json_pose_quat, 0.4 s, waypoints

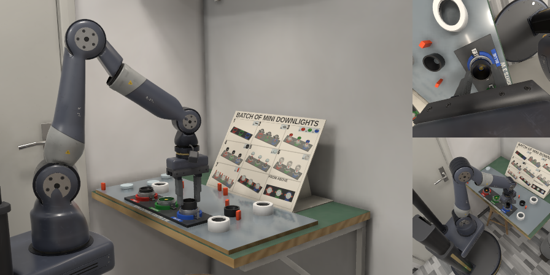R 351 -196 70, 0 0 -100, -93 37 0, 43. Base. Camera -649 -1051 453, 78 61 -16, 61 -79 -3
{"arm": {"position": [0.351, -0.196, 0.070], "rotation": [0.000, 0.562, -0.827, -0.001], "gripper": 0.043}, "base": [0.000, 0.000, 0.000]}

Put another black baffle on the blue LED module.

{"arm": {"position": [0.350, -0.196, 0.058], "gripper": 0.034}}
